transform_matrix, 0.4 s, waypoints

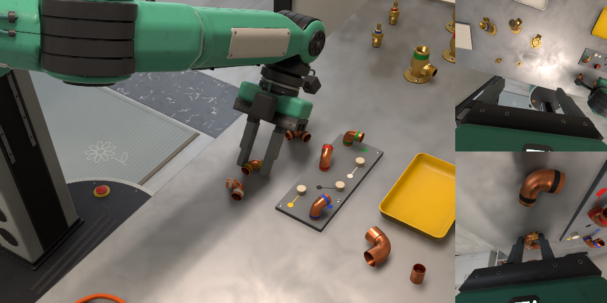R 557 4 16, -2 -60 -80, 100 -3 0, 31. L 602 374 245, 0 0 -100, 0 -100 0, 110. Camera 904 -583 688, -41 60 -69, 85 52 -5
right matrix: 0.025 0.999 -0.021 0.557 0.800 -0.032 -0.598 0.004 -0.599 -0.001 -0.801 0.016; gripper: 0.031
left matrix: 1.000 0.001 -0.002 0.602 0.001 -1.000 -0.002 0.374 -0.002 0.002 -1.000 0.245; gripper: 0.110

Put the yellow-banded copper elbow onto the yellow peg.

right matrix: 0.025 0.999 -0.020 0.557 0.801 -0.032 -0.598 0.005 -0.598 -0.001 -0.801 0.023; gripper: 0.024
left matrix: 1.000 0.001 -0.001 0.602 0.001 -1.000 -0.001 0.374 -0.001 0.001 -1.000 0.245
